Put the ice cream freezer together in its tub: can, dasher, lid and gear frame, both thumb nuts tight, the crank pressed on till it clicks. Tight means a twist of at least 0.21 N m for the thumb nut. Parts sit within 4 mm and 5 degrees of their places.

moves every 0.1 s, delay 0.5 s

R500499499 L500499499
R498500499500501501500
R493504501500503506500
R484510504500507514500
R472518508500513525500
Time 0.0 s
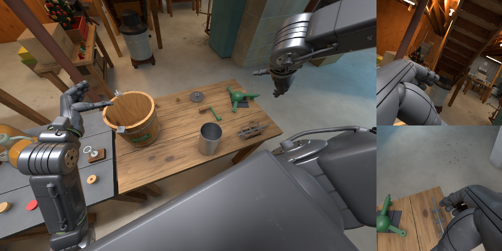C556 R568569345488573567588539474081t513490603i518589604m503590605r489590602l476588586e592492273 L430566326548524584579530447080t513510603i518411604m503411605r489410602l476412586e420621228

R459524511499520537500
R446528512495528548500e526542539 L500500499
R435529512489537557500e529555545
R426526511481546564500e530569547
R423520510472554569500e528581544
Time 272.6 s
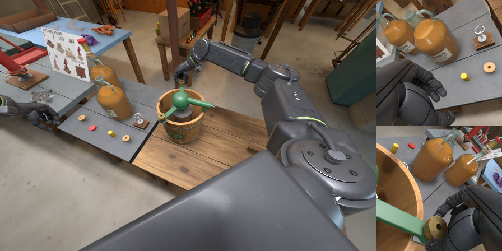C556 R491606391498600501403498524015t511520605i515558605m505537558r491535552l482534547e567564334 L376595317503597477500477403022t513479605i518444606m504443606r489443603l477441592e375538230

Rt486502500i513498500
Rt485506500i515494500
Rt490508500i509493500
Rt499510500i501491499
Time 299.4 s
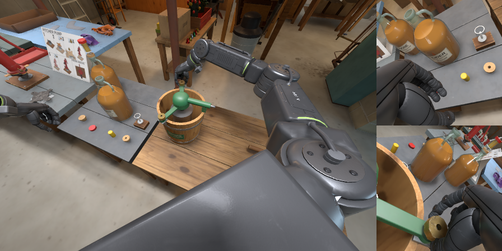C556 R491607391498600501403498524012t505522605i521556606m505537558r491535552l482534547e567564334 L376595317503597477500477403022t513479605i518444606m504443606r489443603l477441592e375538230

Rt501496500i499504500
Rt500495500i499505500
Rt496497500i503503500
Rt490500500i510500500
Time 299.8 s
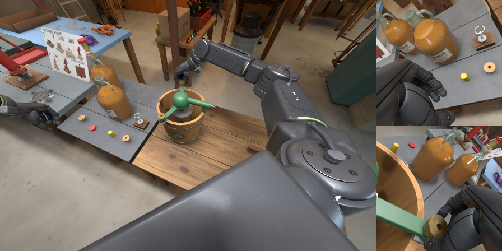C556 R491607391498600500403498524015t514520605i513557605m505537558r491535552l482534547e567564334 L376595317503597477500477403022t513479605i518444606m504443606r489443603l477441592e375538229

Rt485504500i515496500
Rt486507500i514493500
Rt493508499i506492499
Rt502511499i498489498
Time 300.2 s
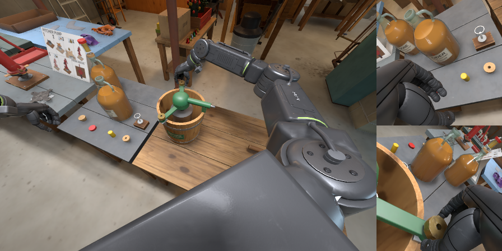C556 R491607391498600501403498524022t514516605i512562605m505537558r491535552l482534547e567564334 L376595317503597477500477403022t513479605i518444606m504443606r489443603l477441592e375538230

Rt509514499i493487497
Rt512509500i493488497
Ri493489497
Rt511509499
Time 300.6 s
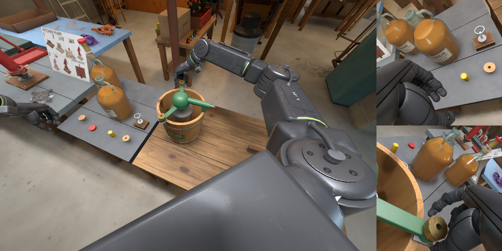C556 R491607391498600501403498524013t498521605i529556605m505537558r491535552l482534547e567564334 L376595317503597477500477403022t513479605i518444606m504443606r489443603l477441592e375538230

Rt511509498i493489496
Rt512510497i493489495
Rt512511497i492488496
Rt512512497i493488496
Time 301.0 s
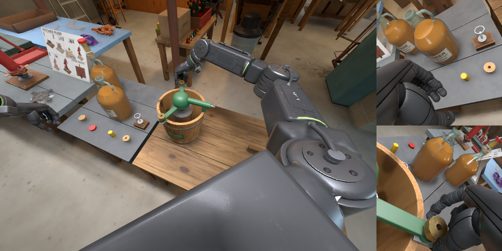C556 R491607391498600501403498524009t501524605i526554606m505537558r491535552l482534547e567564334 L376595317503597477500477403022t513479605i518444606m504443606r489443603l477441592e375538230

Rt511513496i494487496
hold
Rt504499499i497500499
Rt502497500i498502500
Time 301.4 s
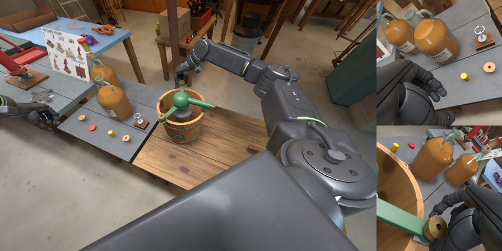C556 R491607391498600501403498524013t506521605i521556606m505537558r491535552l482534547e567564334 L376595317503597477500477403022t513479605i518444606m504443606r489443603l477441592e375538230

Rt501495500i498504500
Rt499497500i501503500
Rt492499500i507501500
Rt486502500i513497500
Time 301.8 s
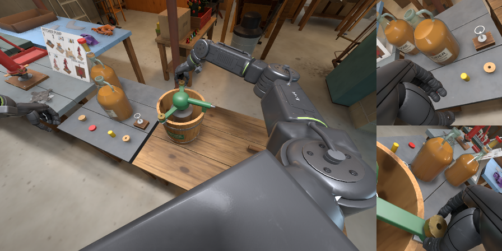C556 R491607391498600500403498524016t514520605i513558605m505537558r491535552l482534547e567564334 L376595317503597477500477403022t513479605i518444606m504443606r489443603l477441592e375538229

Rt485506500i515494500
Rt490507500i509493500
Rt499510500i501491499
Rt507513499i495488497
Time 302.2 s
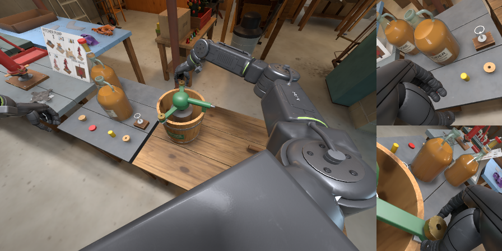C556 R491607391498600501403498524022t512515605i515562606m505537558r491535552l482534547e567564334 L376595317503597477500477403022t513479605i518444606m504443606r489443603l477441592e375538230

Rt510514498i493487496
Rt511508499i494489497
Ri493490497
Rt511508498i493490496
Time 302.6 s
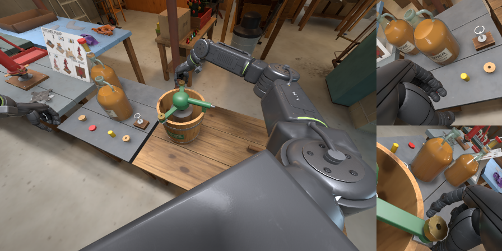C556 R491607391498600501403498524011t498523605i528554606m505537558r491535552l482534547e567564334 L376595317503597477500477403022t513479605i518444606m504443606r489443603l477441592e375538230

Rt511509498i492490496
Rt512510497i493489496
Rt512511497i493489496
Rt511512496i494488496
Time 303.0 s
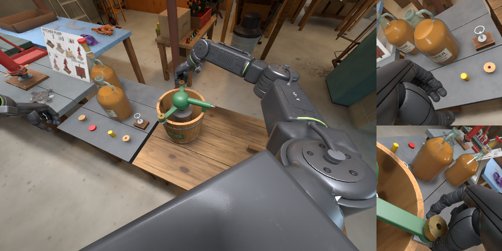C556 R491607391498600501403498524008t502525605i526553606m505537558r491535552l482534547e567564334 L376595317503597477500477403022t513479605i518444606m504443606r489443603l477441592e375538230

Rt510513496i495487496
hold
Rt503498500i498502500
Rt501495500i499505500
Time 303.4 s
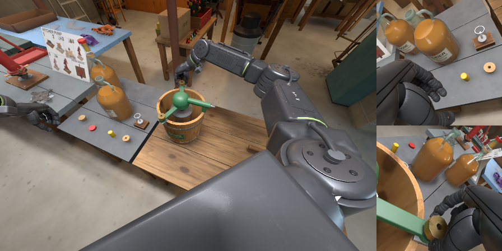C556 R491607391498600501403498524013t508521605i519556606m505537558r491535552l482534547e567564334 L376595317503597477500477403022t513479605i518444606m504443606r489443603l477441592e375538229

Rt500495500
Rt495497500i504502500
Rt488501500i511499500
Rt484505500i515495500
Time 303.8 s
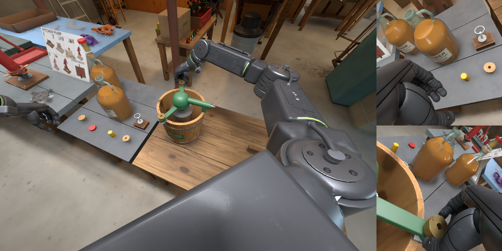C556 R491607391498600501403498524015t515520605i512558606m505537558r491535552l482534547e567564334 L376595317503597477500477403022t513479605i518444606m504443606r489443603l477441592e375538229

Rt487507500i513494500
Rt496509500i505492499
Rt504512499i497489498
Rt509514498i492486496
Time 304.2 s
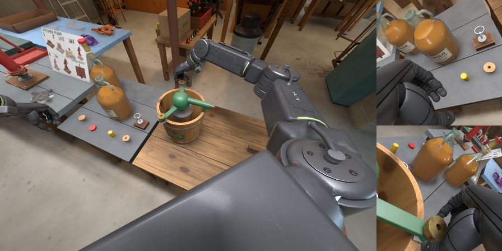C556 R491607391498600501403498524021t509515605i517561606m505537558r491535552l482534547e567564334 L376595317503597477500477403022t513479605i518444606m504443606r489443603l477441592e375538230

Rt511509499
Ri493489497
Rt511509499
Rt511509498i492489496
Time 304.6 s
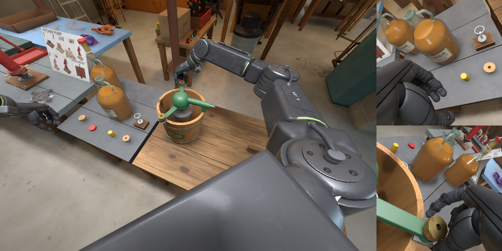C556 R491607391498600501403498524008t499524605i528553605m505537558r491535552l482534547e567564334 L376595317503597477500477403022t513479605i518444606m504443606r489443603l477441592e375538230

Rt512510497
Rt512511497i492489496
Rt512512496i494488495
Rt511513496i494487495
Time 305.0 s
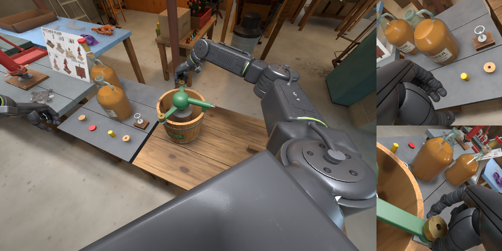C556 R491607391498600501403498524009t502524605i525554606m505537558r491535552l482534547e567564334 L376595317503597477500477403022t513479605i518444606m504443606r489443603l477441592e375538230

Rt509514496i497486496
Rt504500500i497500500
Rt502497500i499503500
Rt502495500i499504500
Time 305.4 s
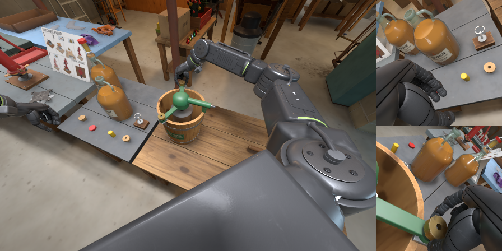C556 R491607391498600500403498524014t508520605i517557606m505537558r491535552l482534547e567564334 L376595317503597477500477403022t513479605i518444606m504443606r489443603l477441592e375538229

Rt498497500i502503500
Rt491499500i508500500
Rt485503500i514497500
Rt485506500i514494500
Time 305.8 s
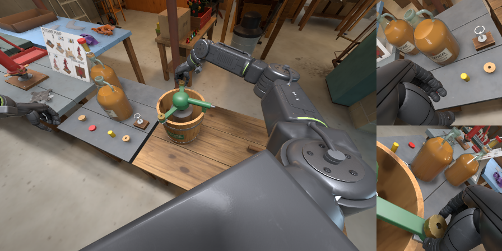C556 R491607391498600501403498524018t513518605i512560606m505537558r491535552l482534547e567564334 L376595317503597477500477403022t513479605i518444606m504443606r489443603l477441592e375538229

Rt492508500i508493500
Rt501511499i500490498
Rt508514499i494487497
Rt510513498i493486496
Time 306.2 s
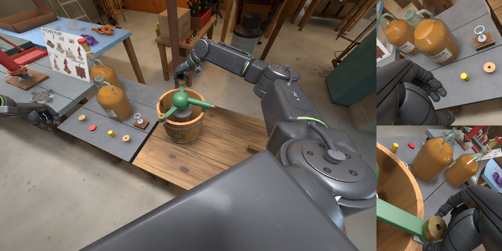C556 R491607391498600501403498524021t506516605i520561606m505537558r491535552l482534547e567564334 L376595317503597477500477403022t513479605i518444606m504443606r489443603l477441592e375538230

Rt511508499i494489497
Rt511508499i493490496
Rt511508499i492490496
Rt512509498i492489496
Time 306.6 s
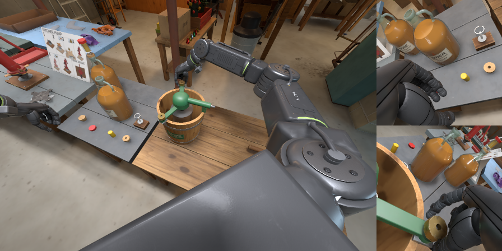C556 R491607391498600501403498524007t499525604i527553605m505537558r491535552l482534547e567564334 L376595317503597477500477403022t513479605i518444606m504443606r489443603l477441592e375538230

Rt512510497i493489496
Rt512511497i493488496
Rt511513496i494487496
Rt509514496
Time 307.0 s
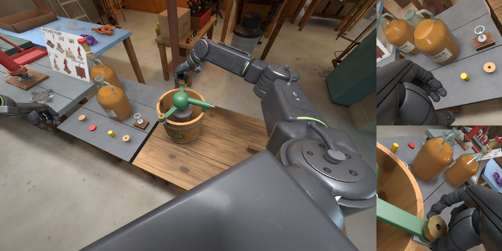C556 R491607391498600500403498524010t502523605i524555606m505537558r491535552l482534547e567564334 L376595317503597477500477403022t513479605i518444606m504443606r489443603l477441592e375538230

Rt507514496
Rt502498500i498501500
Rt502495500i499504500
Rt500495500i500504500
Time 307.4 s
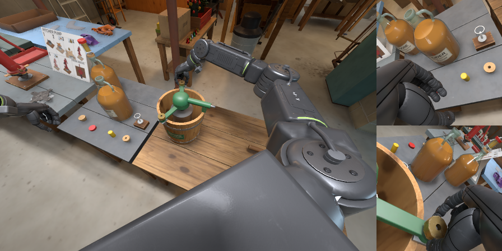C556 R491607391498600501403498524015t511520605i515557606m505537558r491535552l482534547e567564334 L376595317503597477500477403022t513479605i518444606m504443606r489443603l477441592e375538230

Rt494498500i506502500
Rt487501500i512499500
Rt484506500i515495500
Rt489507499i511493499
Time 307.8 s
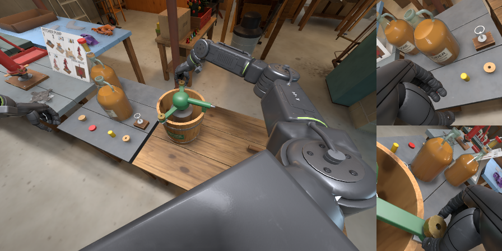C556 R491607391498600501403498524018t514518605i512560606m505537558r491535552l482534547e567564334 L376595317503597477500477403022t513479605i518444606m504443606r489443603l477441592e375538229

Rt497509500i503491499
Rt505512499i495488497
Rt509514499i492487497
Rt511509499
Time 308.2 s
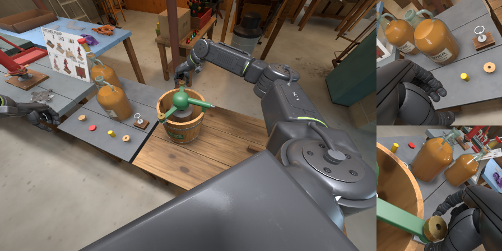C556 R491607391498600501403498524019t503517605i524560606m505537558r491535552l482534547e567564334 L376595317503597477500477403022t513479605i518444606m504443606r489443603l477441592e375538230

Ri494490497
Rt511508498i494490496
Rt511509498i493489496
Rt512510497i493489496
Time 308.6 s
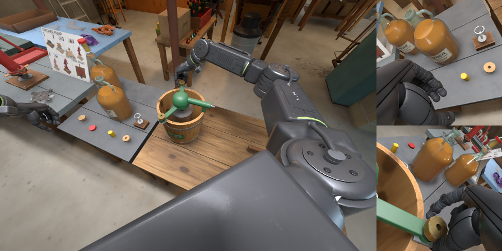C556 R491607391498600501403498524007t500525605i526553605m505537558r491535552l482534547e567564334 L376595317503597477500477403022t513479605i518444606m504443606r489443603l477441592e375538230

Rt512511497i493489496
Rt512513497i494488496
Rt510514496i495487496
Rt508514496
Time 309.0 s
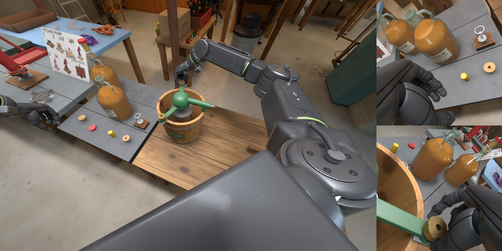C556 R491607391498600501403498524011t503523605i523555606m505537558r491535552l482534547e567564334 L376595317503597477500477403022t513479605i518444606m504443606r489443603l477441592e375538230

Rt503513497i499487497
Rt502505498i500495498
Rt501497500i499503500
Rt502496500i499504500
